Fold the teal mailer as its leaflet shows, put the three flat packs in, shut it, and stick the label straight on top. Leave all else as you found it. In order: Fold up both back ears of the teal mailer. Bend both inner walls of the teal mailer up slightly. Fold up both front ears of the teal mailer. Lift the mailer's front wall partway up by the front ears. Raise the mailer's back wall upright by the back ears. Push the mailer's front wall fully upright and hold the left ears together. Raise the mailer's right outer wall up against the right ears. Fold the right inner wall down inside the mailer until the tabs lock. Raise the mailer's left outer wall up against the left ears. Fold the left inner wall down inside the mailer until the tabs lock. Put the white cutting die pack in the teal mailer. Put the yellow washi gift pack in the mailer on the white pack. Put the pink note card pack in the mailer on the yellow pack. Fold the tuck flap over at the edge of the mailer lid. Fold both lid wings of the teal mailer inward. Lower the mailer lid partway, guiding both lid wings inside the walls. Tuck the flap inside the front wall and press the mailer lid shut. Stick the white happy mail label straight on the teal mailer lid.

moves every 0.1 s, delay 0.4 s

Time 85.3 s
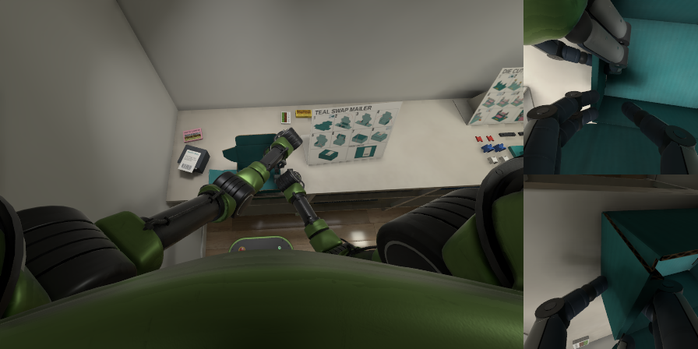C566 R523733350466586539406472479004t500489643i512511645m488510645e556651252 L516719361510599504401511493026t500522645i512479646m488479647e479631298

Rt500503500i500494498m500490496 Lm500498500
Li500502500m500497500
Ri500495498
Rt500503499m500491496 Li500500498m500498500
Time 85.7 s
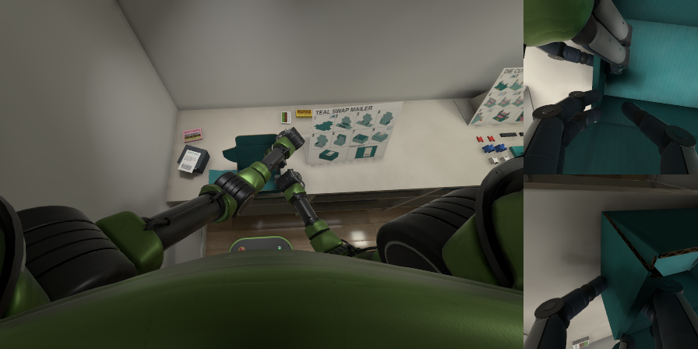C566 R523733349466586538406472479005t500489644i512511645m488510645e557651249 L516718359508600503401508492022t500522645i512480649m488483647e480631296

R500502500 Li500500498
Li500499498
Li500498498
L499501498
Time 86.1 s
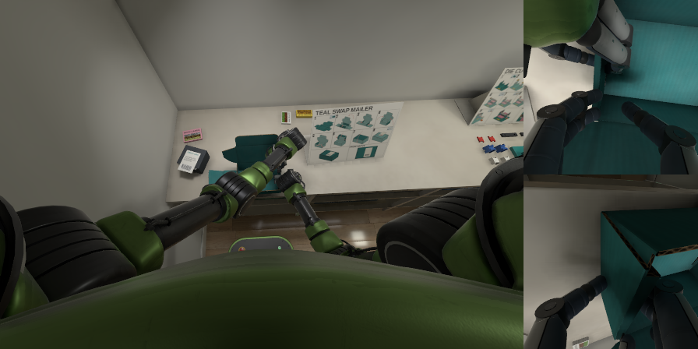C566 R523733348466586538406472479006t500488644i512511646m488510645e557651248 L517718359505600504401506492023t500522645i512482649m488481647e481631295

L499504497500501500500
L498507495
L497509495
L497508494500501500500
L496508494i500499501
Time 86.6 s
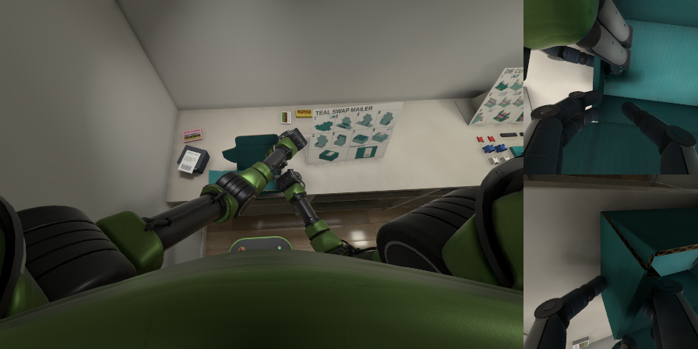C566 R523733348466586538406472479006t500488644i512511645m488510645e557651248 L517718358505600504400505492024t500522645i512481646m488480647e481631294

Lm500499500
Li500499502
Rt500502500m500492497 L497507495i500499502
hold
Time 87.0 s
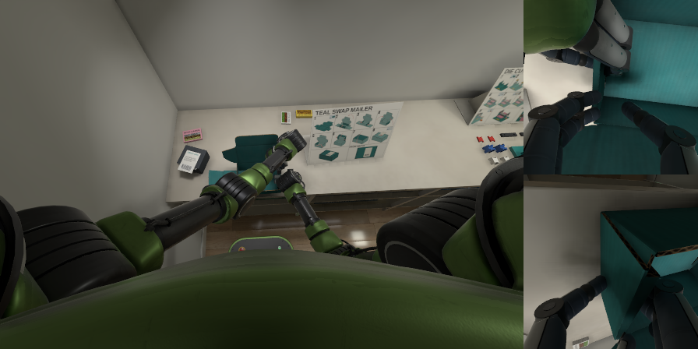C566 R523733348466586538406472479006t500488644i512511646m488510645e557651248 L517719358506600504400506493023t500522645i512481645m488481646e480631294

hold
Ri500496498 L496509495i500499503m500499501
L494511495
L493514495i500498503
